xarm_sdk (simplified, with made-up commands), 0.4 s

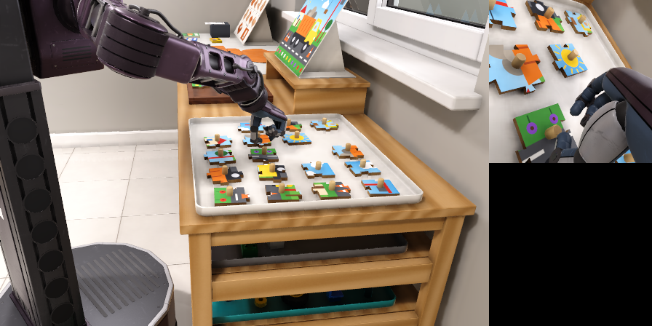R 318 -416 781, 0 0 -100, 100 -9 0, 12, tips 15 22 91, 14 57 91, 5 36 62, -9 34 56, -18 33 50. Base. Camera -346 -1038 1161, 63 65 -43, 73 -69 2
arm.set_servo_cartesian([318.1, -416.0, 780.8, -179.9, 0.1, 84.7])
arm.set_gripper_position(124)
arm.move_thumb(14.5, 22.2, 90.8)
arm.move_index(14.3, 57.1, 91.4)
arm.move_middle(5.5, 36.1, 62.2)
arm.move_ring(-8.6, 33.8, 55.5)
arm.move_little(-17.6, 33.1, 49.7)
base.move(0.0, 0.0, 0.0)

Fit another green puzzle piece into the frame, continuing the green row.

arm.set_servo_cartesian([317.8, -416.3, 771.9, -179.9, 0.1, 84.7])
arm.set_gripper_position(121)
arm.move_thumb(14.9, 21.9, 90.2)
arm.move_index(14.3, 56.6, 91.4)
arm.move_middle(5.5, 36.1, 62.3)
arm.move_little(-17.4, 33.1, 49.9)
